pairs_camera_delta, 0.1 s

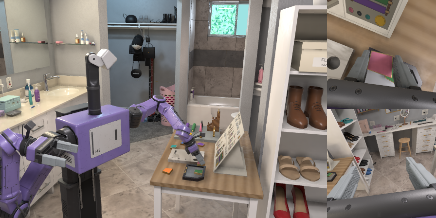R -321 156 937, 98 21 -1, -8 30 -95, 94. L 222 299 1619, 53 81 25, 1 29 -96, 48. Base. Camera 809, 1 -96 -28

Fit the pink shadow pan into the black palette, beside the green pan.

R: position x=+0 y=+0 z=+0 | L: position x=-5 y=+15 z=+7 rotation rx=-0.1 ry=+8.6 rz=+2.5 grip=-8 | base forward=+0 left=+0 turn_left=+0.0
